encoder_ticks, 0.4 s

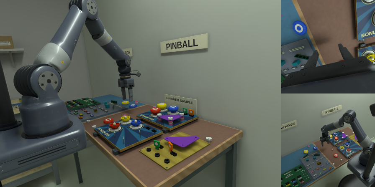R joints -23 47 81 0 53 24, 513 192 81, -1 -1 -100, -1 -100 1, 67. Torso joints 495. Base. Camera 8 -665 312, 56 80 -21, 80 -59 -9
1786,2584,2968,2045,2646,2319,67,495,0,0,2048

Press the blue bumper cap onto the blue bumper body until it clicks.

1746,2727,2722,2047,2745,2357,67,495,0,0,2048
